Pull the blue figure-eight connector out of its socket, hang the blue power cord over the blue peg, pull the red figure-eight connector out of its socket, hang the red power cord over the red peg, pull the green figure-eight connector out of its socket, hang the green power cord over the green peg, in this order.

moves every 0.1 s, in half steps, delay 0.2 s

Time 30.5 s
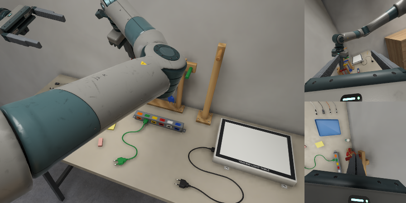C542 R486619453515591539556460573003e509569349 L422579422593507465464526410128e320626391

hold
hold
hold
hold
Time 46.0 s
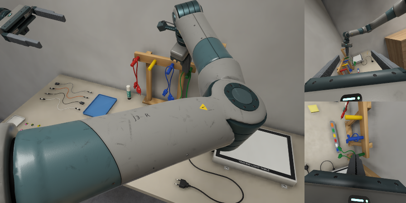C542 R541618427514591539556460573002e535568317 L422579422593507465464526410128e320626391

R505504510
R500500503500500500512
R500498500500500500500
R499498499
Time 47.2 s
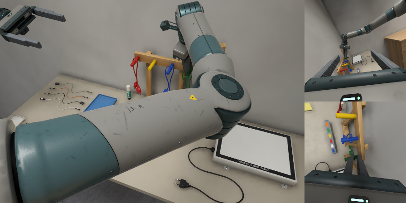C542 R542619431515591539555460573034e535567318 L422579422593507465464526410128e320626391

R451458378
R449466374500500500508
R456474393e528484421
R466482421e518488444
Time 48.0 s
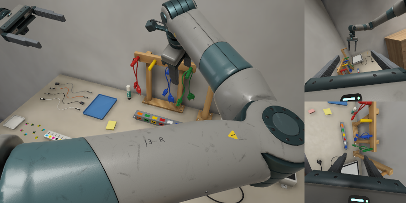C542 R532608402515590540555458572070e545563295 L422579422593507465464526410128e320626391

hold
hold
hold
R499498499
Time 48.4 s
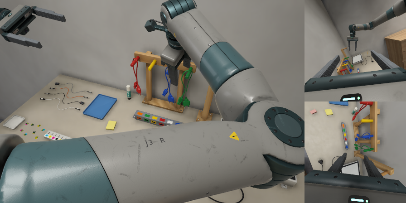C542 R531608402515591540556459572070e545563295 L422579422593507465464526410128e320626391

hold
hold
hold
hold
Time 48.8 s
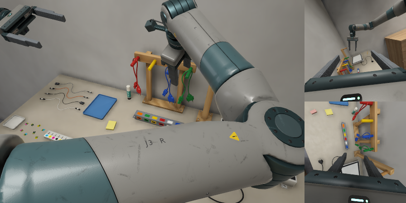C542 R531608402515591540556459572070e545563295 L422579422593507465464526410128e320626391

hold
hold
hold
hold
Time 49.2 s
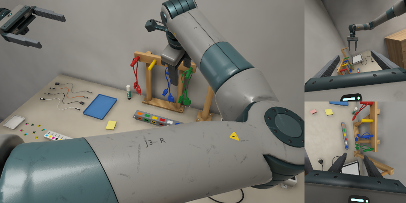C542 R531608402515591540556459572070e545563295 L422579422593507465464526410128e320626391

hold
hold
hold
hold
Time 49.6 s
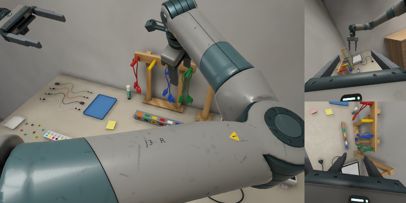C542 R531608402515591540556459572070e545563295 L422579422593507465464526410128e320626391

hold
hold
hold
hold
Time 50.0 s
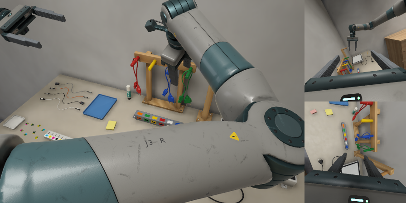C542 R531608402515591540556459572070e545563295 L422579422593507465464526410128e320626391

hold
hold
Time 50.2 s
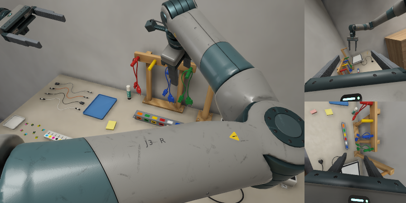C542 R531608402515591540556459572070e545563295 L422579422593507465464526410128e320626391

hold
hold
hold
hold
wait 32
done
